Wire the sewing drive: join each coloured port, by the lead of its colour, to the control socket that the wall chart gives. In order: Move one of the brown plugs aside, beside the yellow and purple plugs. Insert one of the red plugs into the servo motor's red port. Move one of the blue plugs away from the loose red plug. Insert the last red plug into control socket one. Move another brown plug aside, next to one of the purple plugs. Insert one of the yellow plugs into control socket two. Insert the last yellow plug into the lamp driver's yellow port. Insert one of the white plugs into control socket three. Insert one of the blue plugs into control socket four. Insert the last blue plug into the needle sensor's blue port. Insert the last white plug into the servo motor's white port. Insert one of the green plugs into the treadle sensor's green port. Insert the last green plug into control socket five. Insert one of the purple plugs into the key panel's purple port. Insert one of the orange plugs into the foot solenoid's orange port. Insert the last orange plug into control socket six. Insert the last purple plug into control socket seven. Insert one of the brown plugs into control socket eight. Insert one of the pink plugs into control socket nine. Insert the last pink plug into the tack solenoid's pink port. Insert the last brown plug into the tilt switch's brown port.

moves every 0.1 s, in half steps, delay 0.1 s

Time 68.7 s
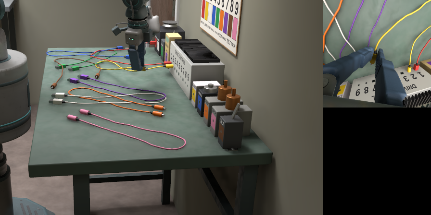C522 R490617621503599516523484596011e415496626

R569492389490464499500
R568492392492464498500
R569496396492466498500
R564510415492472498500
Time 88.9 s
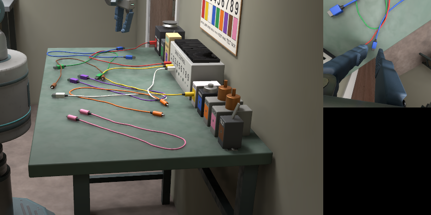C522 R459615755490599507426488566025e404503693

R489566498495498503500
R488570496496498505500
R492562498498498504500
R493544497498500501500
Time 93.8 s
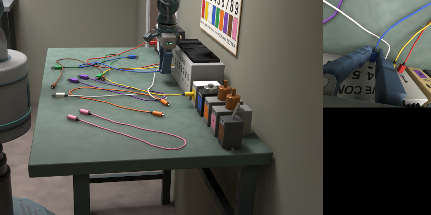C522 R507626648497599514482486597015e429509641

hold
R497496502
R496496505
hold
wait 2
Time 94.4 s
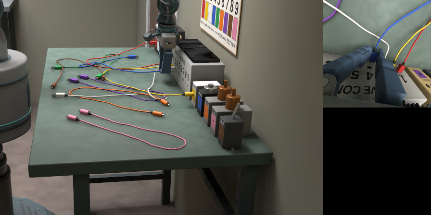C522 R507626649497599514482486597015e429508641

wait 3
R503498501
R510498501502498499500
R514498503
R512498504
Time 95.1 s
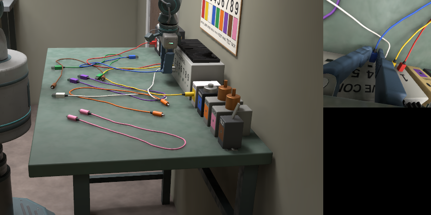C522 R509626649497599514481485597015e430510641

R512496504
R514496503
R517496504
R520494506
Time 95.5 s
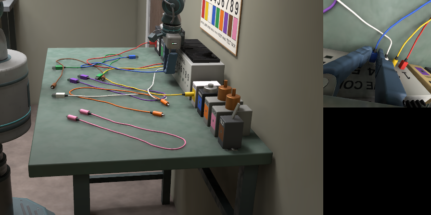C522 R512626649496599514482485597015e432512641

R520494506
R525494505
R522494505
R515494505
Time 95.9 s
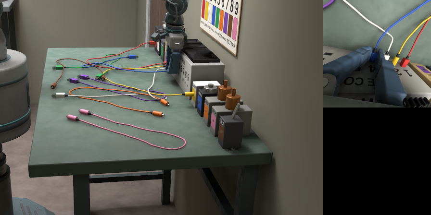C522 R513626649495599514482485597015e434515641

R507496503
R496498500
hold
R494496502
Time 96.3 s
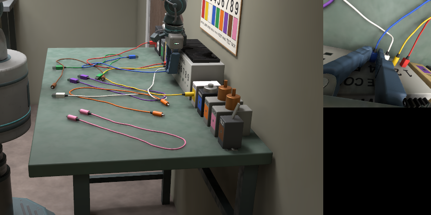C522 R513626649497599514482485597015e433513641

hold
hold
R496496500500500500510
hold
hold
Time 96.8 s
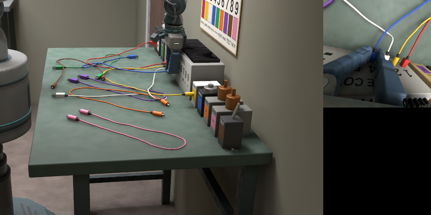C522 R513626649497599514482485597016e432513641

hold
R493490500
R490478499
R486464500
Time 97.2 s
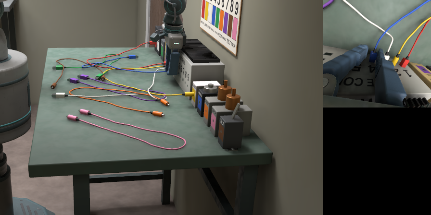C522 R513626650497599514482485597025e432512641

R480452499
R469452503
R454458513
R443470541500498500500
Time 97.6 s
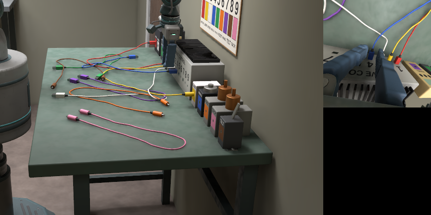C522 R509617649498599514482485597025e427506641

R445480576500494500500
R449490605498492501500
R451494620498494501500
R454496625500494500500
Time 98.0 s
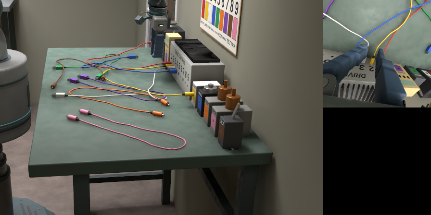C522 R497613666497599513478486597025e418497651

R453496626500492500500
R454496625500492500500
R454496628500492500500
R456496626501494502500
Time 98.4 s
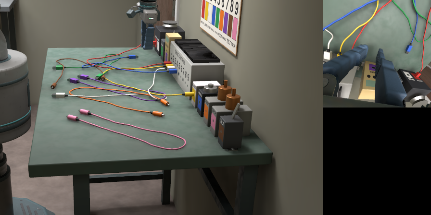C522 R488613693497599512473487596025e413495663

R456494626501494502500
R454496625502492499500
R454496625502492499500
R456496624500494500500
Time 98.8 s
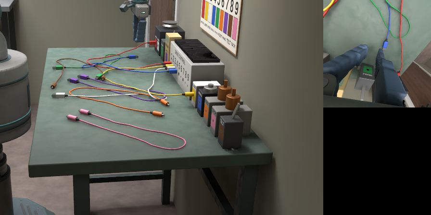C522 R478613719496599512468488594025e409497675

R457496618500494500500
R464496599502494499500
R475496568503496501500
R486496538
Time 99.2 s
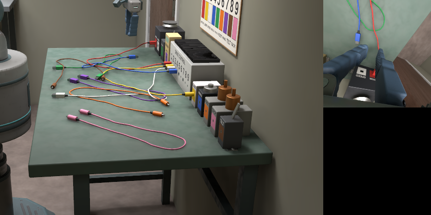C522 R470612742496599511464489593025e406500686

hold
hold
hold
hold
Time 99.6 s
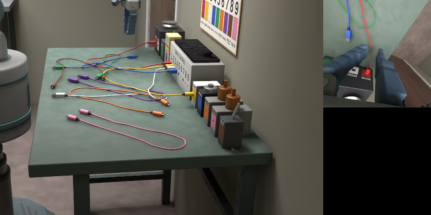C522 R469612746495599511464488593025e406501687

hold
R501498494
hold
hold
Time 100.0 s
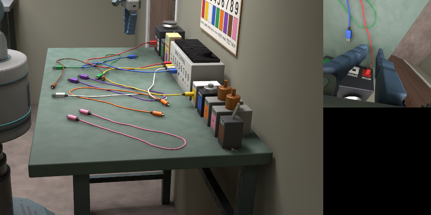C522 R469612745495599511464488592025e406501687

hold
B500497500
B497487500
R500496496 B494471500
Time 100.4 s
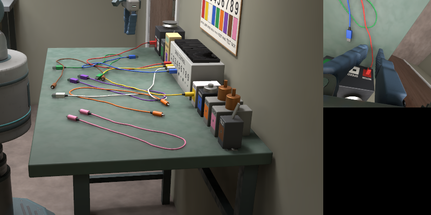C522 R470613744495599511464488593025e407501685

B491457500
B490451499
B491454499
B493465500
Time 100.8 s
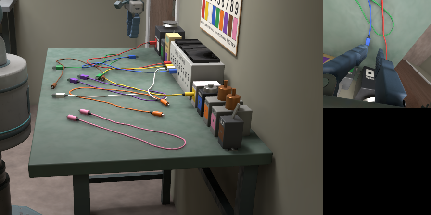C522 R475612724495599512464487593025e412500666

B496481500
hold
hold
hold
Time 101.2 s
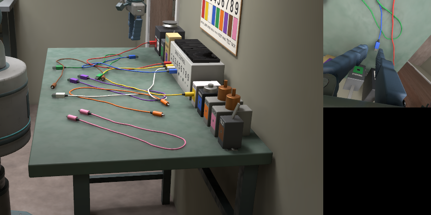C522 R476612720495599512464488593025e413501661

hold
R496508500
R492526505
R487550513500498500500
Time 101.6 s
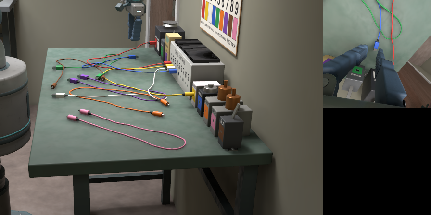C522 R475615721495599512464488593025e413502662

R485564517500496500500
R485570517
R487562513500498500500
R492546505
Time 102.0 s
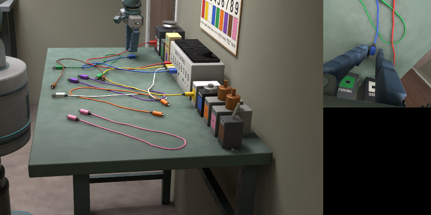C522 R472629724495599511462488592025e416508668

R497532499
R500518496
R500508496
R501500497
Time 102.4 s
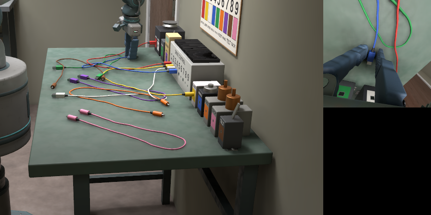C522 R472634724495599511462488592025e418510669

hold
R501500497500500500475
hold
hold
hold
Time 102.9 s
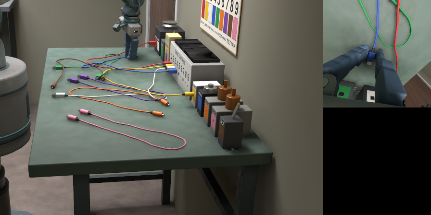C522 R472634724495599511462488592016e418510669

hold
hold
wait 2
R501488497
R500472496
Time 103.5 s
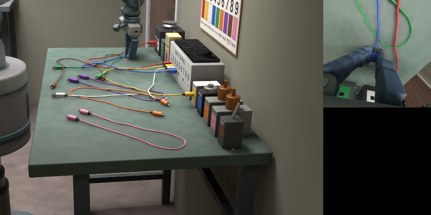C522 R472634724495599511462488592015e418510669

R498448494
R500432486
R508436464500502500500
R516452437501502502500
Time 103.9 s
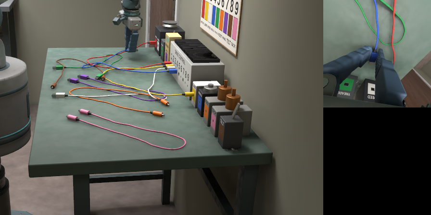C522 R472623723495599511462488592015e414504664

R524472408501504502500
R529486386501504502500
R531494375500504500500
R531494375502506499500
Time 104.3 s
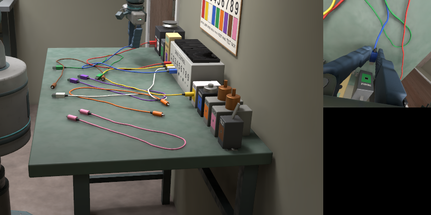C522 R478619703495599513465486593015e416498652

R532494377500506500500
R531494375500504500500
R532496377500504500500
R531494378500506500500
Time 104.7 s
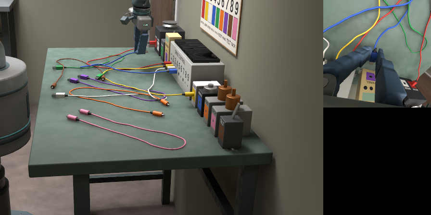C522 R485618677495599515468485594015e418495639

R531494378500506500500
R532494377500504500500
R532494377500504500500
R531496378500504500500
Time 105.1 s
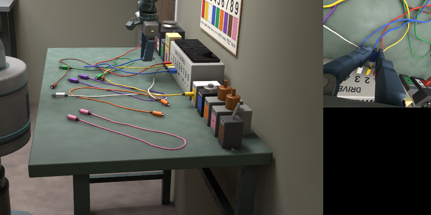C522 R492617651495599516472483594015e421495626

R531496378500506500500
R531494378500506500500
R531494378500504500500
R532494379500504500500
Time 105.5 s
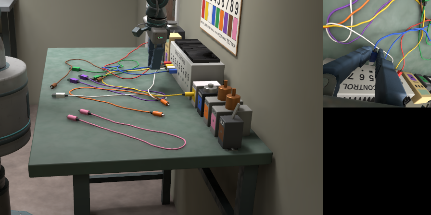C522 R499617625495598518475482595015e425498614

R532494379500504500500
R532494379499506498500
R529494379499506498500
R530494381500504500500
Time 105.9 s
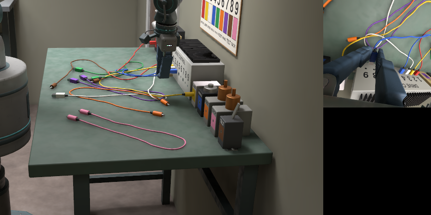C522 R507616600496598519479481596015e429503601

R531496382500504500500
R532500387500504500500
R534512409499504498500
R536528438
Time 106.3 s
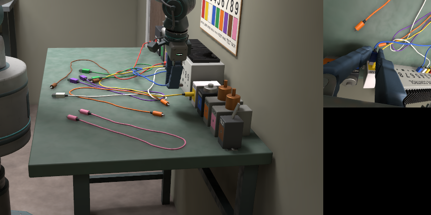C522 R514616575496598520482480596015e435514589

R535538473499502498500
R530540495
R519528504
R510514505
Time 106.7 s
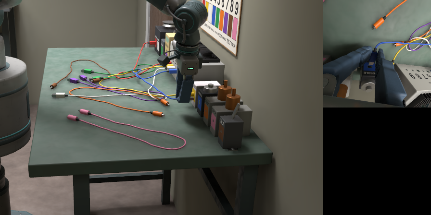C522 R520624570497598520483479596015e440522587

hold
hold
hold
hold
hold
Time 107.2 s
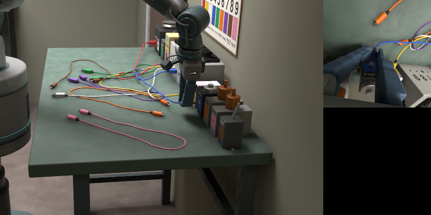C522 R522626570497598520483480596015e441524587

R495496503
hold
hold
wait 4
R504498502
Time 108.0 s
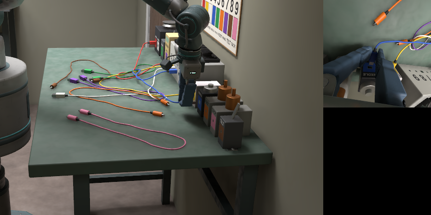C522 R522626571497598520483480596015e441524587

R509498503501498502500
R513498506
R514498503
R514496503
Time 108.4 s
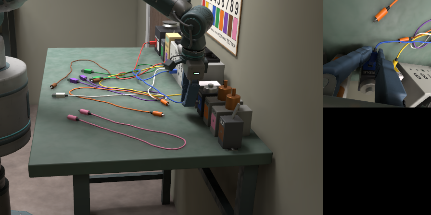C522 R524626571496598520483479596015e443528587

R514496503
R515496505
R518496505
R519496504
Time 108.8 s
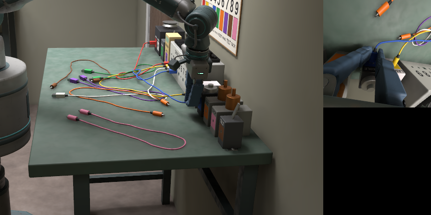C522 R527626572495598520483479596015e445531587

R522496505
hold
R515496505500500496500
R506498501
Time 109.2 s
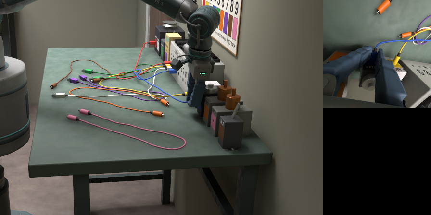C522 R528626572495598520483479596015e446533587

R496498500
hold
R494498502
hold
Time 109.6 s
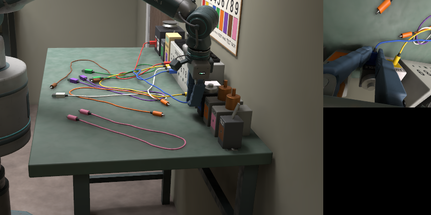C522 R528626572496598520482479596015e445531588

hold
R496498500500500500510
R496498500500500500509
hold
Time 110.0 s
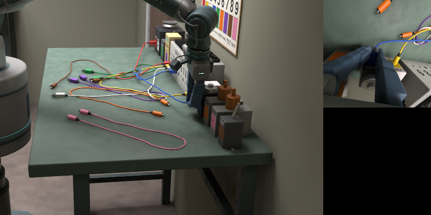C522 R527626572497598520482479596024e444530588

hold
R496494500
R493486500
R487472499
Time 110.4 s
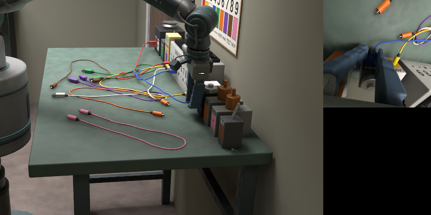C522 R527625572496598520482479596024e444529588

R484458498
R477450498
R462454496500506500500
R448462493500516500500
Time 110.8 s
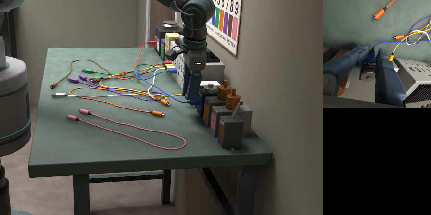C522 R522617571497598520484479597024e439521588

R441474493500534500500
R441484493498550501500
R445492495498562501500
R447494496498570501500
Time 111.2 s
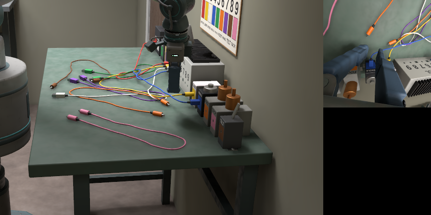C522 R511613569504598519516480597024e429507588

R447496496498574501500
R448496498498574501500
R450496497498574501500
R449494495498574501500
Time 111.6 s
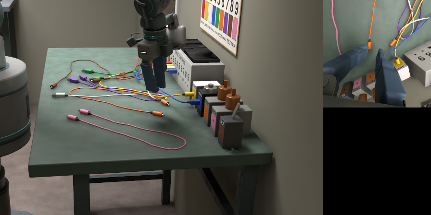C522 R501613568512598514564481574024e419497591

R446496494499574503500
R447496496499574503500
R447496496499574503500
R447496496499574503500
